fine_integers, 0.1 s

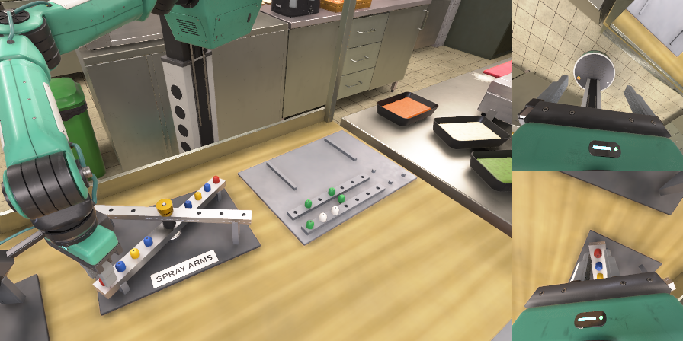R 450 -811 75, 1 0 -100, -99 -12 -1, 26. L 370 26 353, 1 0 -100, 0 -100 0, 110. Base. Camera 823 -899 549, -42 64 -65, 83 56 1
45043,-81078,7505,-23495,20807,-107,2624,37041,2624,35296,31380,3,96,11000,0,0,0

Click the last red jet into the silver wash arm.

44999,-81106,8049,-23499,20800,-90,2624,37039,2622,35291,31372,2,95,11000,13,-16,0
